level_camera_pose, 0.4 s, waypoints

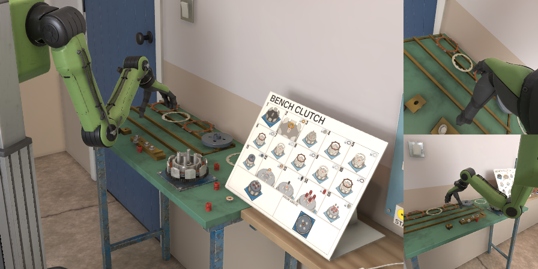R -161 751 1955, -2 100 1, 67 1 74, 96, tips 15 -22 118, 22 115 119, 4 115 120, -12 116 116. Base. Camera 844, 0 40 92, 100 -1 0
R460688739498600501567501574096t500500500i500500500m500500500r500500500 B500500500

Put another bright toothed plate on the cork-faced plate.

R473692772497600501560501580096
